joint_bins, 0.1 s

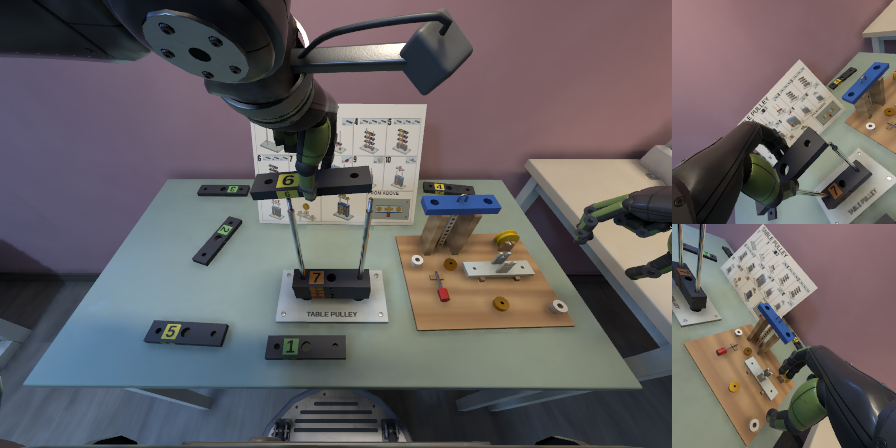R joints 105 109 -79 126 105 -76 -5, 309 -399 221, 1 1 -100, 91 42 1, 53, tips 15 13 124, 23 80 125, 6 81 125, -10 41 66, -22 39 59. L joints 130 27 -85 122 93 -90 86, 353 25 322, 5 4 -100, -98 18 -4, 34, tips 15 -22 124, 23 -72 125, 6 -69 126, -10 -43 56, -22 -42 51. Torso joints 275. Base. Head 0 49. Camera 99 -2 521, 66 0 -75, 0 -100 0

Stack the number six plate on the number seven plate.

128 128 128 128 128 128 128 140 128 128 128 128 128 128 128 128 128 128 128 128 128 128 128 130 124 127 128 127 125 129 52 128 128 128 128 128 128 128 128 128 128 128 128 128 128 128 128 128 128 128 128 128
